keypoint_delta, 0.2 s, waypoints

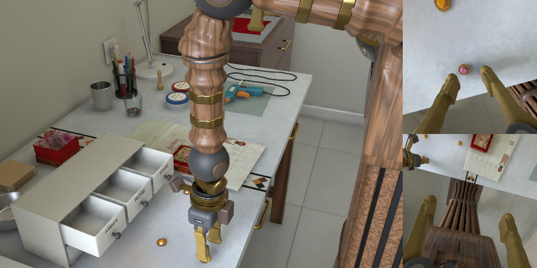R 123 221 804, 0 100 0, 37 0 93, 100. L 13 612 566, 1 100 0, 43 -1 90, 35. Camera 647, 0 53 85, 100 0 0

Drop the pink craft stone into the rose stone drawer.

R500500500500500501500500501 L496504492500499499500499499
